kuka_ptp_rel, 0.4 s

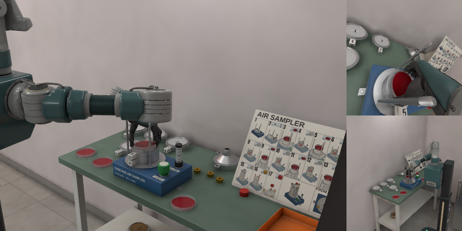R joints 93 64 -106 130 -135 88 -73, 464 -232 138, 1 0 -100, 82 -58 1, 80, tips 16 -1 124, 20 93 126, 4 95 125, -12 91 122, -28 91 109. Torso joints 656. Base. Camera -645 -1106 772, 78 52 -35, 55 -83 -1

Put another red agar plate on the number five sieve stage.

PTP_REL {A1 0.00, A2 0.01, A3 0.00, A4 -0.10, A5 0.03, A6 -0.08, A7 -0.07}
GRIP(86.8)
SET_thumb({thumb_x 0.1, thumb_y -8.3, thumb_z -0.3})
SET_index({index_x 0.0, index_y 5.4, index_z 0.0})
SET_middle({middle_x -0.1, middle_y 6.3, middle_z 0.4})
SET_ring({ring_x -0.1, ring_y 4.0, ring_z 0.0})
SET_little({little_x 0.0, little_y 3.8, little_z -1.2})
